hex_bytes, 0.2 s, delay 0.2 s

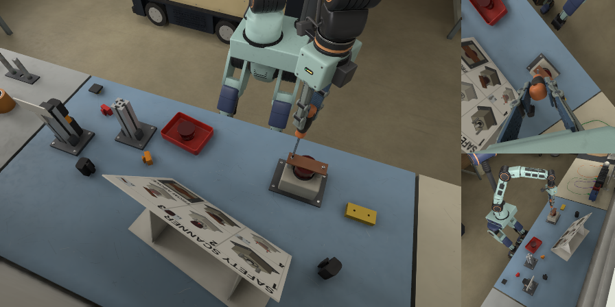R 169 474 401, 0 100 0, 77 1 64, 32. Base. Camera 1573, 0 84 53, 100 0 0

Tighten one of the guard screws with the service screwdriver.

7EB80F7F480980CD29FF3800800800
